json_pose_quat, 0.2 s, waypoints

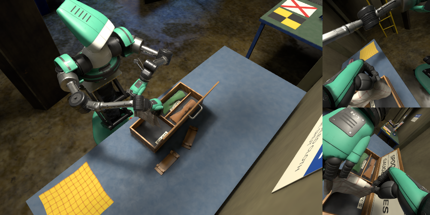R 580 1 1094, -1 0 -100, 3 100 0, 0, tips 17 42 125, 22 53 126, 5 45 124, -12 47 121, -28 49 109. L 433 -5 1094, -4 0 -100, -3 100 0, 0, tips 12 -59 117, 20 -51 122, 3 -65 124, -12 -58 121, -27 -60 109. Base. Camera 1064 -425 2069, -40 40 -82, 69 73 2
{"right": {"position": [0.580, 0.001, 1.094], "rotation": [0.006, -0.014, -1.000, 0.002], "gripper": 0.000, "thumb": [0.017, 0.042, 0.125], "index": [0.022, 0.053, 0.126], "middle": [0.005, 0.045, 0.124], "ring": [-0.012, 0.047, 0.121], "little": [-0.028, 0.049, 0.109]}, "left": {"position": [0.433, -0.005, 1.094], "rotation": [0.018, 0.017, -1.000, 0.002], "gripper": 0.000, "thumb": [0.012, -0.059, 0.117], "index": [0.020, -0.051, 0.122], "middle": [0.003, -0.065, 0.124], "ring": [-0.012, -0.058, 0.121], "little": [-0.027, -0.060, 0.109]}, "base": [0.000, 0.000, 0.000]}

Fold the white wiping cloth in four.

{"right": {"thumb": [0.021, 0.082, 0.101], "index": [0.018, 0.027, 0.114], "middle": [0.005, 0.038, 0.118], "little": [-0.027, 0.049, 0.109]}, "left": {"thumb": [0.020, -0.077, 0.105], "index": [0.020, -0.040, 0.117], "middle": [0.004, -0.056, 0.121]}}
